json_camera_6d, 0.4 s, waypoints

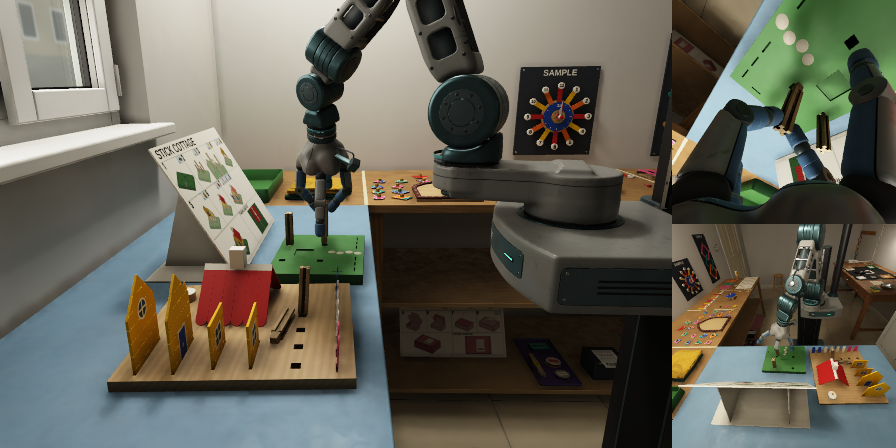R -26 -42 1062, 2 83 56, -100 -3 7, 10, tips 0 -14 157, 97 0 156, 0 15 157, -97 0 156. Base. Camera 382, -1 -96 -29
{"arm": {"position": [-0.026, -0.042, 1.062], "rotation": [-0.071, 0.556, -0.828, -0.997, -0.025, 0.068], "gripper": 0.010, "thumb": [0.000, -0.014, 0.157], "index": [0.097, 0.000, 0.156], "middle": [0.000, 0.015, 0.157], "ring": [-0.097, 0.000, 0.156]}, "base": [0.000, 0.000, 0.000]}

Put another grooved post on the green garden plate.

{"arm": {"position": [-0.026, -0.041, 1.063], "rotation": [-0.069, 0.591, -0.804, -0.997, -0.025, 0.067], "gripper": 0.000, "thumb": [0.000, -0.006, 0.152], "index": [0.096, 0.000, 0.156], "middle": [0.000, 0.003, 0.151], "ring": [-0.097, 0.000, 0.156]}, "base": [0.000, 0.000, 0.000]}
